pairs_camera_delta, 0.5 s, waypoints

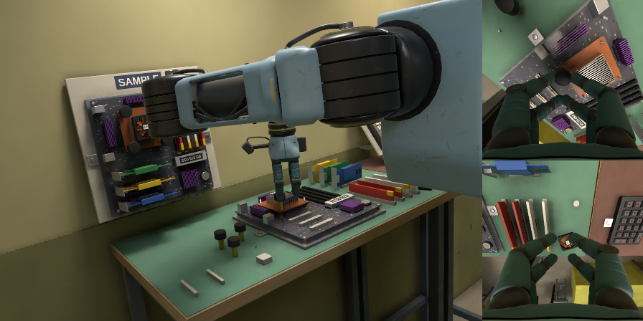R 428 -54 1040, 11 97 22, 81 -22 54, 16, tips 19 -16 131, 19 16 131, -19 16 131, -19 -17 131. L 105 72 885, 11 97 22, 3 -22 97, 17, tips 19 17 130, 19 -16 131, -19 -5 126, -19 5 126. Base. Camera 350, -11 -97 -22

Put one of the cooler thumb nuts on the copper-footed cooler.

R: position x=+0 y=+0 z=+0 thumb thumb_x=+0 thumb_y=+0 thumb_z=+0 index index_x=+0 index_y=+1 index_z=+0 middle middle_x=+0 middle_y=+0 middle_z=+0 ring ring_x=+0 ring_y=+1 ring_z=+0 | L: position x=-17 y=+6 z=-17 rotation rx=+9.0 ry=+77.2 rz=+17.1 grip=-15 thumb thumb_x=-1 thumb_y=-29 thumb_z=-16 index index_x=+0 index_y=+43 index_z=-31 middle middle_x=+0 middle_y=+29 middle_z=-22 ring ring_x=+0 ring_y=-29 ring_z=-22 | base forward=+0 left=+0 turn_left=+0.0
